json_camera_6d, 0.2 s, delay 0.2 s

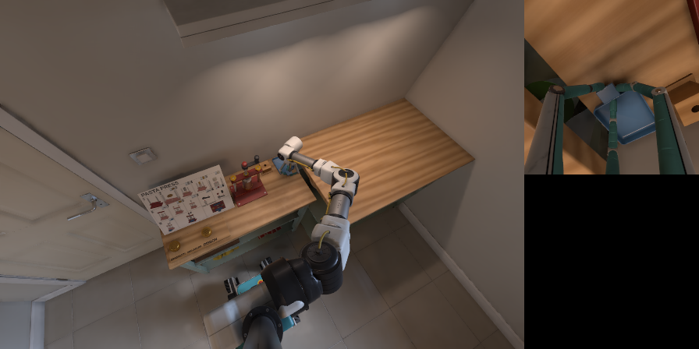R 167 -10 1369, 0 49 87, -79 -54 31, 27, tips 0 -22 197, 14 8 197, -17 14 198. Camera 1212, 0 -49 -87
{"arm": {"position": [0.167, -0.010, 1.369], "rotation": [-0.618, 0.686, -0.384, -0.786, -0.536, 0.307], "gripper": 0.027, "thumb": [0.000, -0.022, 0.197], "index": [0.014, 0.008, 0.197], "middle": [-0.017, 0.014, 0.198]}}

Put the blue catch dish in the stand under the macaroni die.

{"arm": {"position": [0.165, -0.024, 1.322], "rotation": [-0.617, 0.689, -0.379, -0.787, -0.538, 0.303], "gripper": 0.012, "thumb": [0.000, 0.002, 0.189], "index": [-0.008, -0.003, 0.188], "middle": [0.009, -0.012, 0.184]}}
